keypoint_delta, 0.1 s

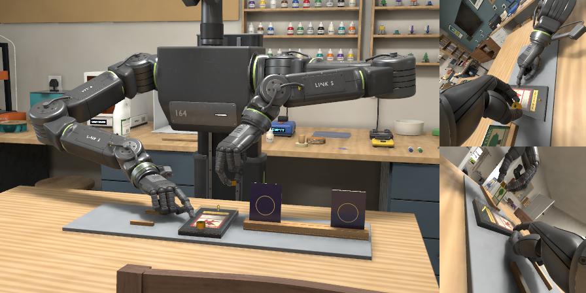R -94 352 1095, 26 89 -37, 52 -45 -73, 0, tips 28 65 79, 24 96 100, 4 34 54, -8 32 50, -19 31 46. L 26 260 1106, 1 100 -1, 84 0 55, 12, tips 13 -26 105, 20 -50 105, 5 -51 105, -8 -35 49, -18 -34 44. Base. Camera 354, 0 17 99, 100 0 0

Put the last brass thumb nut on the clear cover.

R501503498497501503498501503t500501500i499490504m500500500r500500501l500500500 L486540514488499496508499508t500498499i500501500m500501499r500501503l500500501 B500500500
